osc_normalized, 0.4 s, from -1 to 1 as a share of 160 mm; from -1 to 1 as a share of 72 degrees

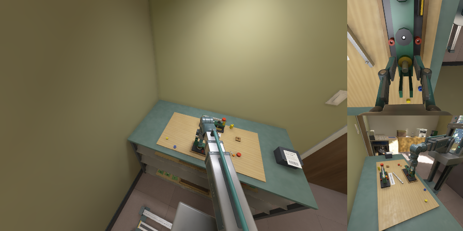R 567 194 95, 0 0 -100, -100 -1 0, 36. Base. Camera 32 201 844, 68 27 -69, 37 -93 0

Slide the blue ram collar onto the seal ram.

[0.000, 0.000, 0.062, 0.000, 0.000, 0.000, 0.25, 0.000, 0.000, 0.000]
